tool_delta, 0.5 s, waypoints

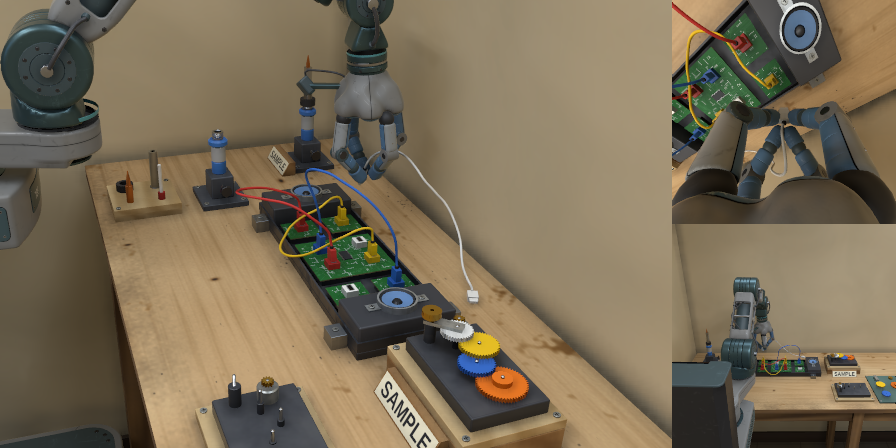R 67 466 1129, 8 100 -1, 85 -7 53, 12, tips 0 -20 156, 20 0 156, 0 11 153, -9 0 153. Base. Camera 1359, 1 45 90, 100 -3 0

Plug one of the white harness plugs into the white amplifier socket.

R437457511473492435488t500513494i481500490m500488493r512500493 B500500500
